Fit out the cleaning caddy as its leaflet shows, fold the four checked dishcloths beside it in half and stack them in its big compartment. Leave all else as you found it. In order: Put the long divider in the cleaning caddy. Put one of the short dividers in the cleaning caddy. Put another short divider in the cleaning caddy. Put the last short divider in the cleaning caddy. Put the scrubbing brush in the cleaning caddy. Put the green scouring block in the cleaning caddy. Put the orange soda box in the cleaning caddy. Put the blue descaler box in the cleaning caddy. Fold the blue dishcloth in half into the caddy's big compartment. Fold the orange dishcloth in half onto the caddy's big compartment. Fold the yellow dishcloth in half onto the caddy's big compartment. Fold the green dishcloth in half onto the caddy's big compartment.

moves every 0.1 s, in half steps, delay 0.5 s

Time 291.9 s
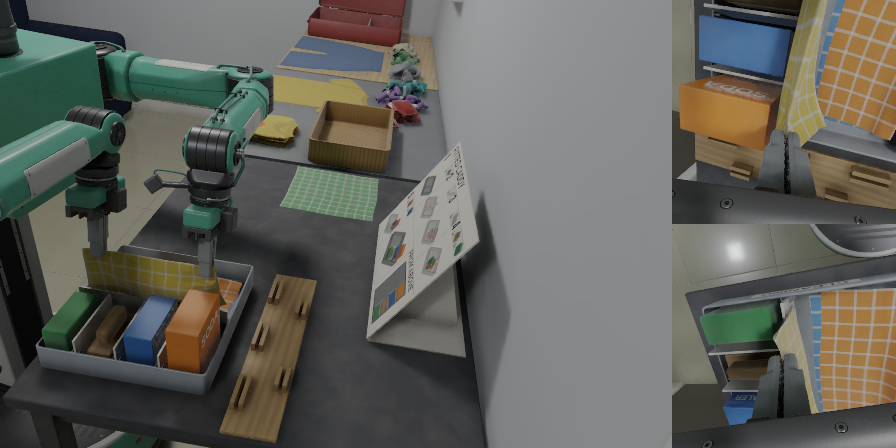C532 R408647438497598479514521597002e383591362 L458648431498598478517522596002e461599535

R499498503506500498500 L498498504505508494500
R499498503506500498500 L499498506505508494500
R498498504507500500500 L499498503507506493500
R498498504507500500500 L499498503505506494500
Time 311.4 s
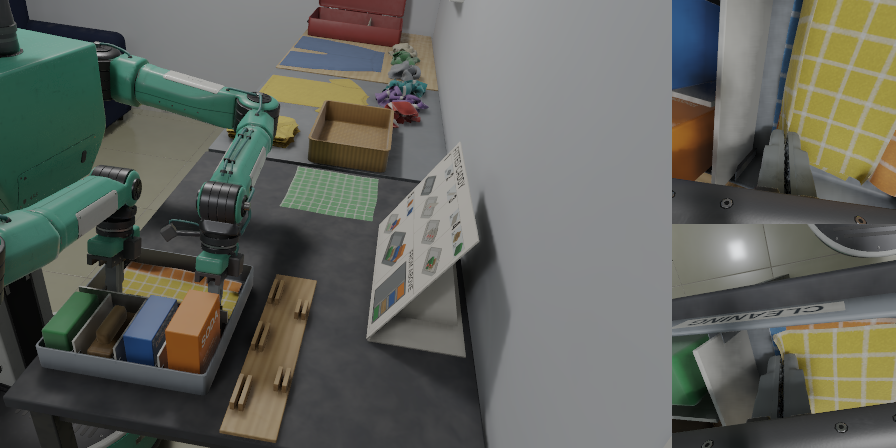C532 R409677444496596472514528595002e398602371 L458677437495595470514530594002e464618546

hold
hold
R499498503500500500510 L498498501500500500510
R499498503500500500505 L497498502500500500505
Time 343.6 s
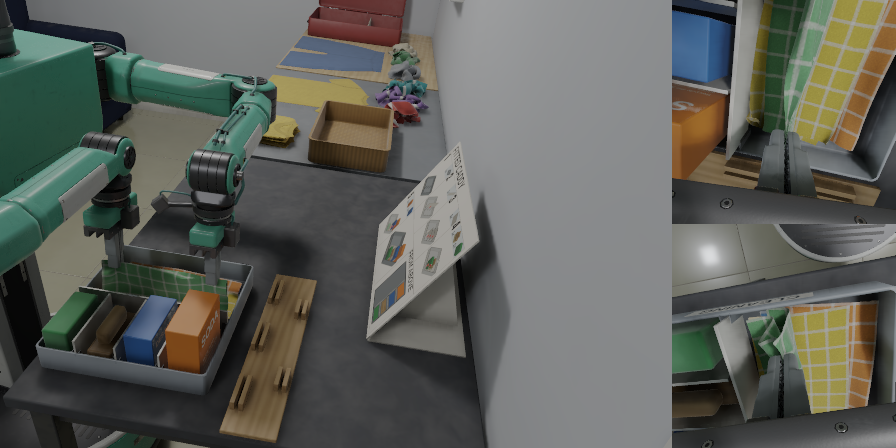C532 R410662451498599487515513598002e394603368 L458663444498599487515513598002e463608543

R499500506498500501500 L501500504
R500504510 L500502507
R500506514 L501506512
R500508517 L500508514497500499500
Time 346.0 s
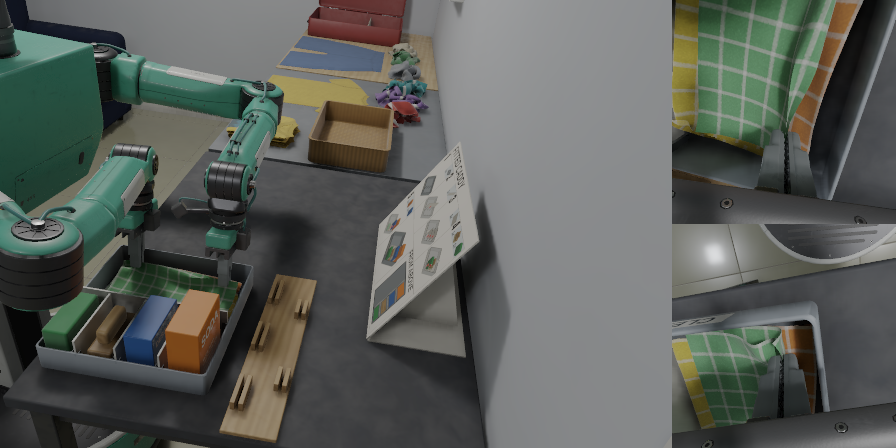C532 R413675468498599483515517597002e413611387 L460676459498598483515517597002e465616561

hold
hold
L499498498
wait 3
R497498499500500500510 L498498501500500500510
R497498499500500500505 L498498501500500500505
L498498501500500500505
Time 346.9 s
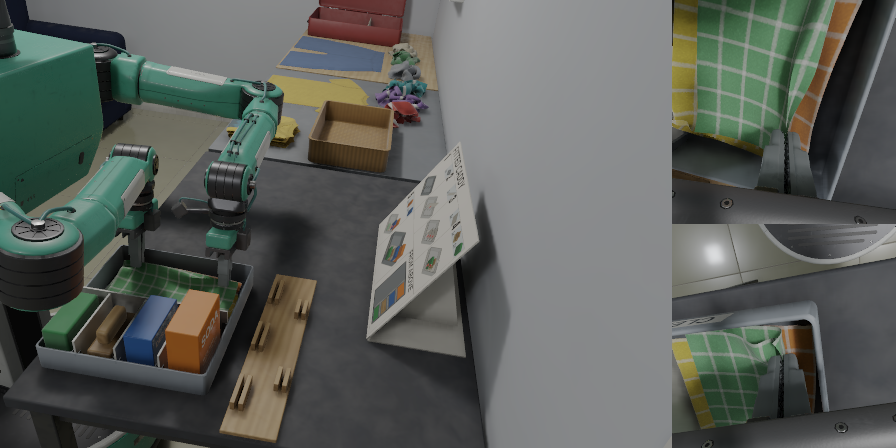C532 R413675468498599483515517597002e413611387 L460676459498598483515517597002e465616560

hold
L498500501500500500505
hold
R501500502500500500510 L496498501
hold
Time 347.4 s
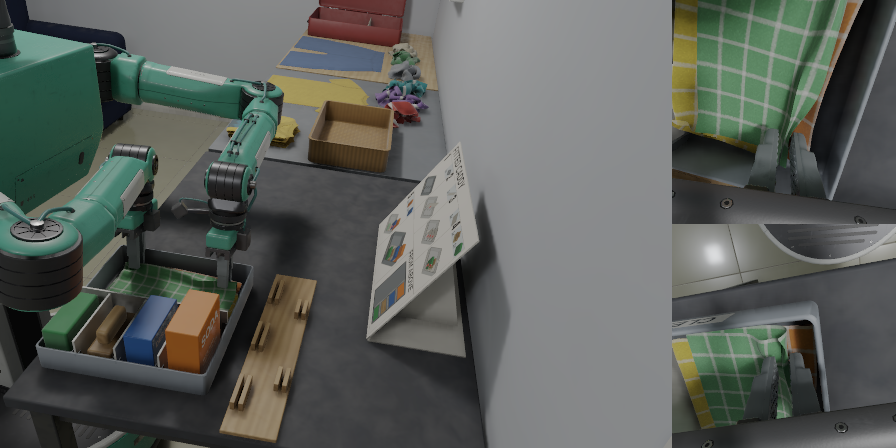C532 R413675468498599483515517597012e413611387 L460676459497599483515517597008e465616560

R498498501 L498498501
hold
hold
hold
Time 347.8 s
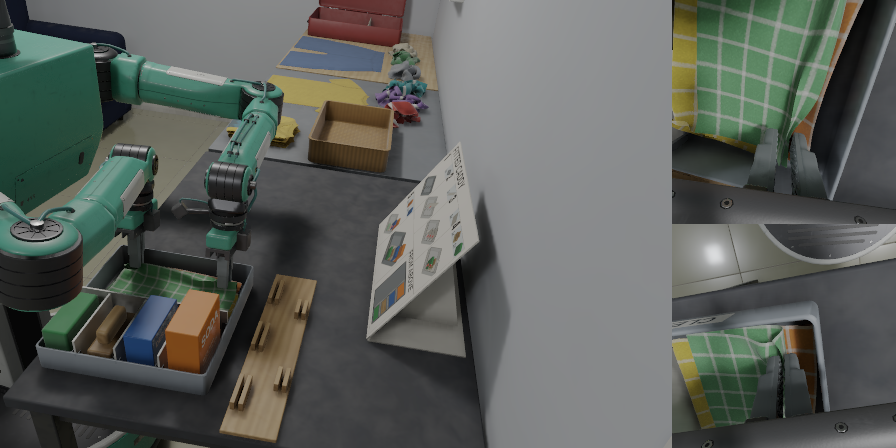C532 R413675468498599483515517597003e413611387 L460676459497599483515517597013e465616560

hold
hold
hold
R498494501 L498492501
R498488504 L498486504
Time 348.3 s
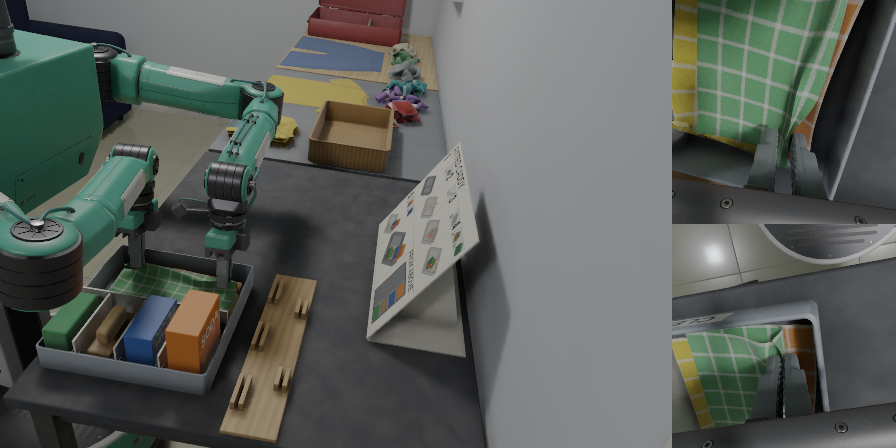C532 R413675468498599483514517597013e413611387 L460676459497599483515517597013e465616560

R498482504 L498480504
R499476506 L499476506
R499470506 L499470506
R500464507500500500503 L498466508500500500503
R500460507 L498460508502500499500
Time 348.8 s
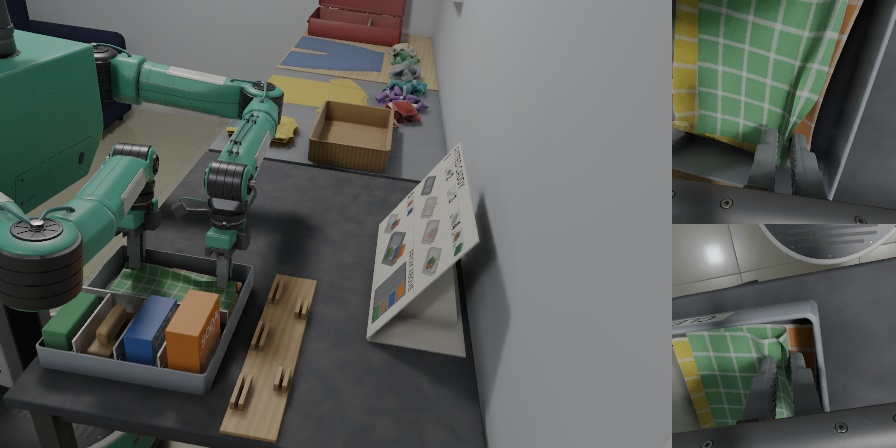C532 R413673469497599483515517597013e413610387 L460674459497599483515517597013e465615561

R498458508503500501507 L498458508503500498511
R498458508504500499500 L498456508504500499500
R500458510506500498506 L498458508507500500516
R500460510507500500500 L501460509507500500500
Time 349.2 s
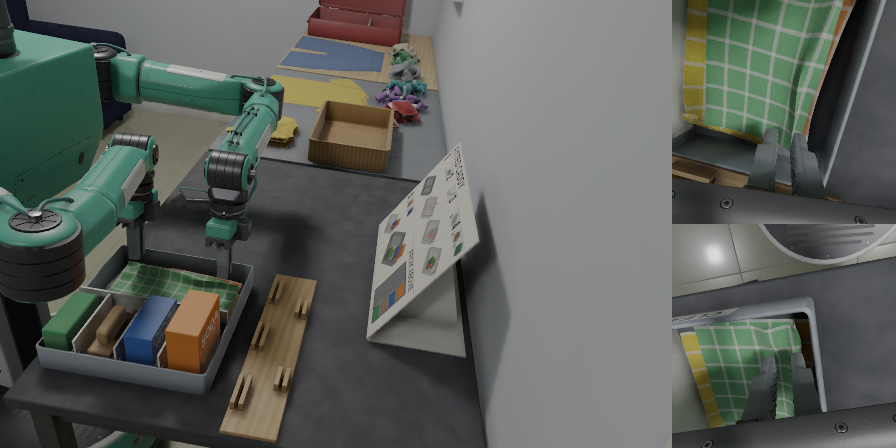C532 R413667470498599483514517597016e413607388 L460668460497599483514517597013e466613562

R498464508507500500504 L498464508506500498504e499472491
R500468507506500498500 L498468508506500498500
R499474506 L497472507
R499480506503500501500 L499478506503500501500
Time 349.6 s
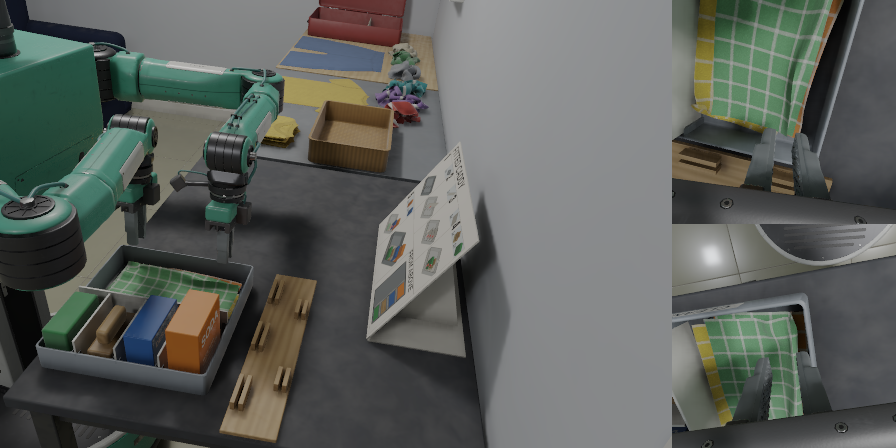C532 R413659471498599486515514598029e413602388 L460660462498599486515514598029e466607562

R499486506 L501486504
L499492503502500499500
L498496501502500499503
hold
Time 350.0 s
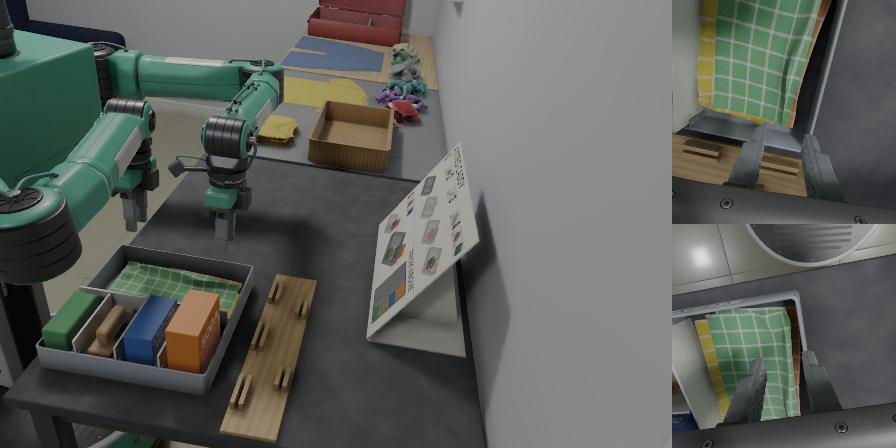C532 R414652473499600491514510598033e412599387 L460653463499600490515510598033e465602561

hold
R498498501
hold
hold
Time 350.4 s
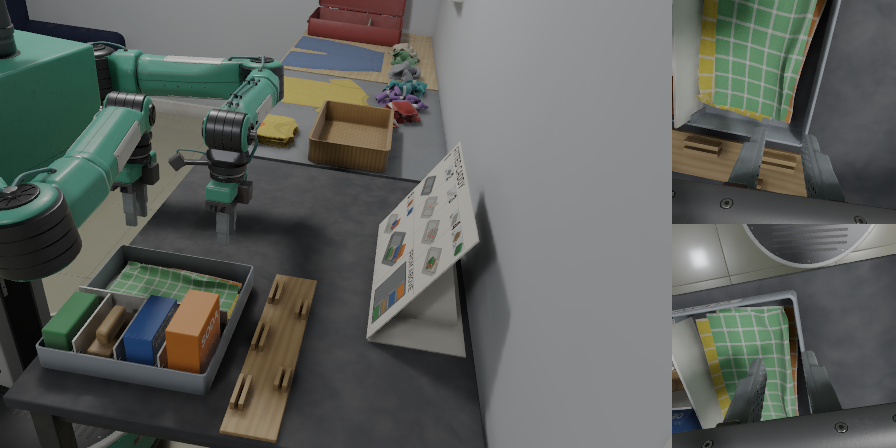C532 R414650473498600491514509599033e412598387 L461651464499600492515508599036e465601560

hold
R498494504502500499506 L499494506500500500504
R498486508502500499515e500488500 L498486508502500499513
R499478513502500499500 L499478513
R500474517504500499514 L500472517503500501514
R502468520504500499500 L502466520504500499500
R502462523504500499514 L502462523506500498513
R501458526506500498500 L500458524506500498500
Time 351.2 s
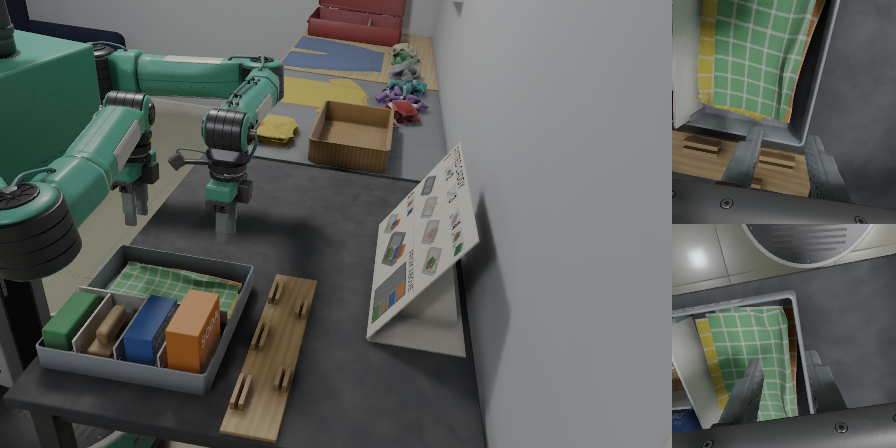C532 R414649474499600492514508599048e412597387 L461650464499600492515508599049e465600561

R501458526506500498509 L501458526506500498510
R502464520504500499500 L500464522504500499500
R500472517504500499505 L503470518504500499504
R500478514 L502478513
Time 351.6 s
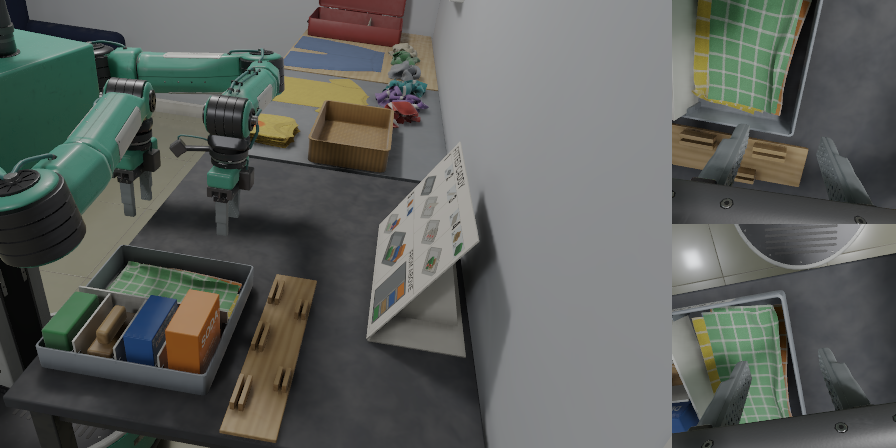C532 R414642478499600495515505599076e413593389 L461643468500600495515505599076e465596563

R500484510503500501500 L498484508503500501500
R499490506 L496490505
hold
hold
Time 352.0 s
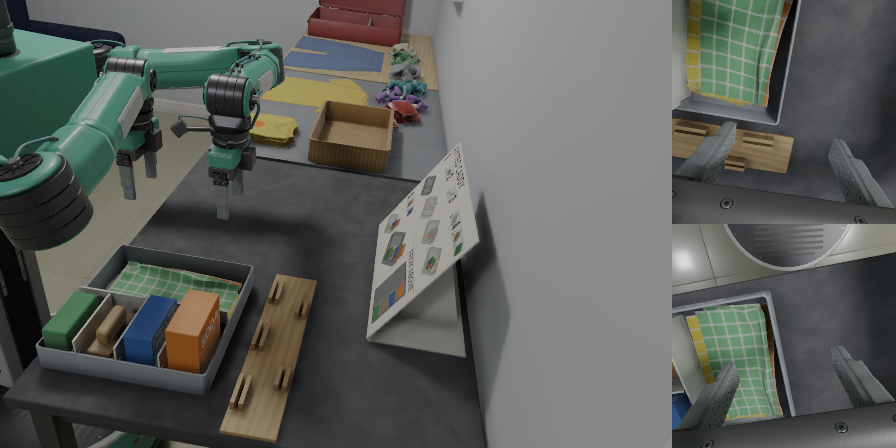C532 R415634483500600499515501599090e414590392 L462635473500600499515501599090e464592565

hold
B497500500
B487500500
B473500500
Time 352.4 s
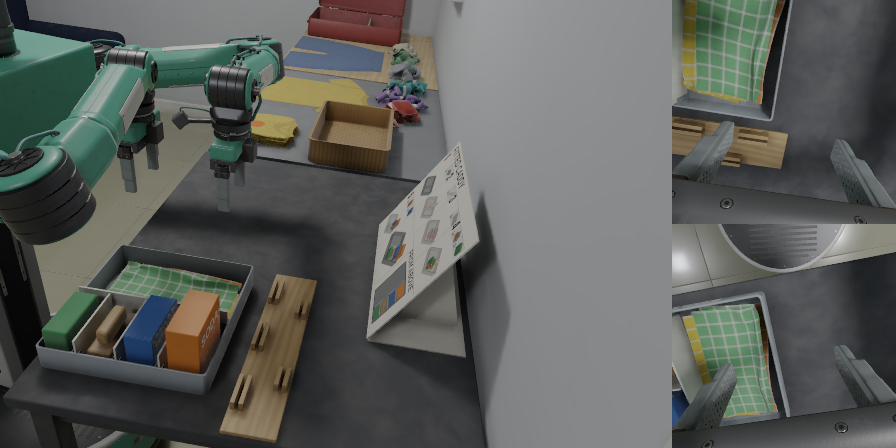C532 R415633484500600500515500599090e415589393 L462634474500600500515500599090e464591565

B460500500
B450500500
B443500500
B439500500
B440500500
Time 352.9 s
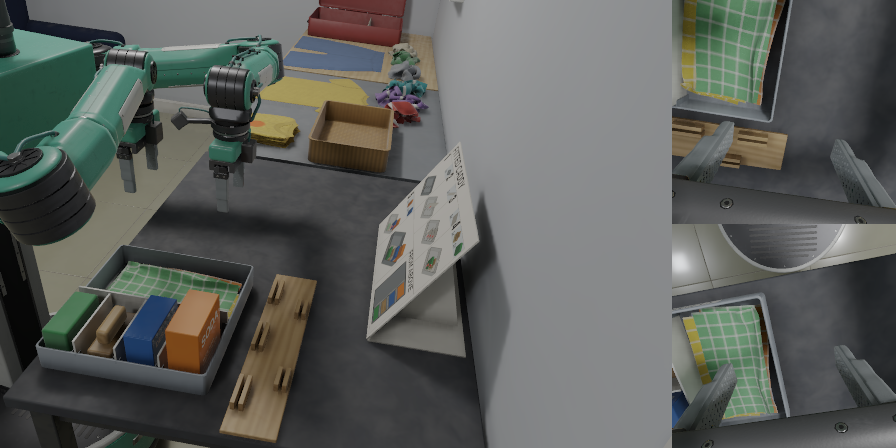C532 R411633485499600500515500599090e409589395 L458634475500600501515500599090e459590567

B443500500
B450500500
B460500500
B473500500
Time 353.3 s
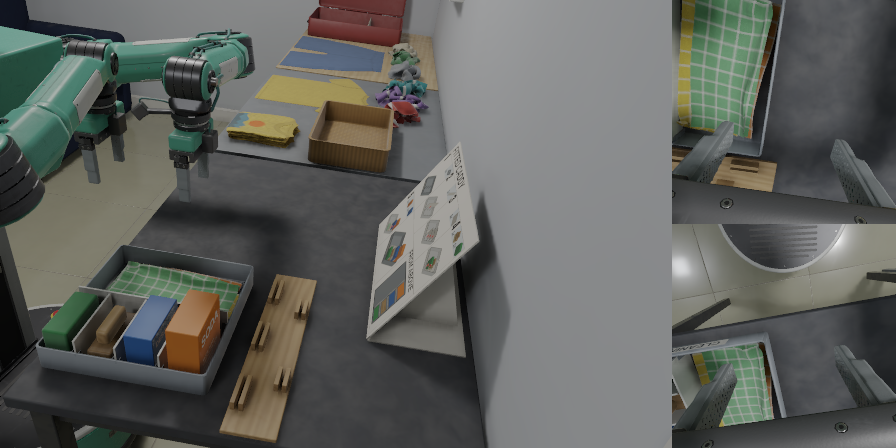C532 R387633492500600500515500599090e387589401 L433633482500600500515500599090e436590573

L504502499 B486500500
hold
hold
hold
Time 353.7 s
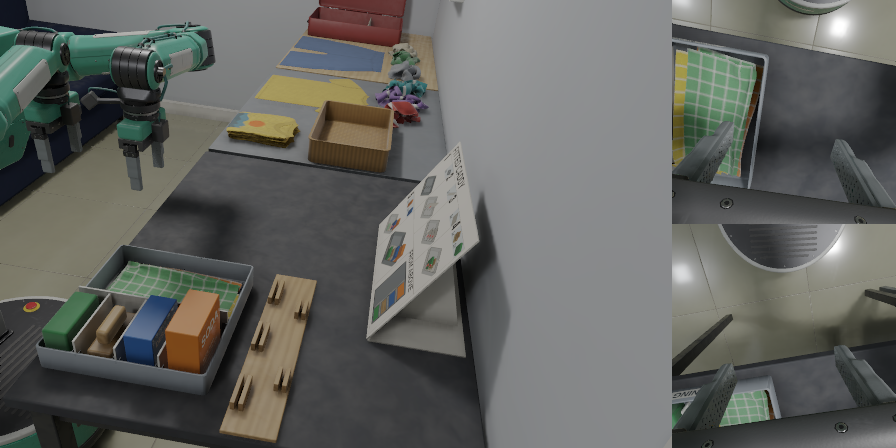C532 R367633497500600500515500599090e365589407 L414633488500600500515500599090e415591579

hold
L494496502
hold
R500500500
